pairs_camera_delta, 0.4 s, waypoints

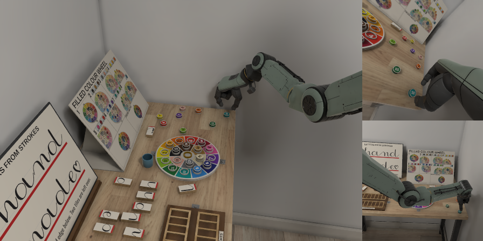R 197 -66 1384, 5 71 70, -90 -28 35, 20, tips 19 28 148, 20 84 150, 8 52 90, -14 48 79. Base. Camera 815, 2 -81 -59

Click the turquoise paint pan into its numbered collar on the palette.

position x=+0 y=+32 z=+17 rotation rx=+0.4 ry=+0.2 rz=-0.3 grip=+1 thumb thumb_x=-1 thumb_y=-1 thumb_z=+1 index index_x=+0 index_y=+0 index_z=+0 middle middle_x=+0 middle_y=+0 middle_z=+0 ring ring_x=+0 ring_y=+0 ring_z=-1 | base forward=+0 left=+0 turn_left=+0.0
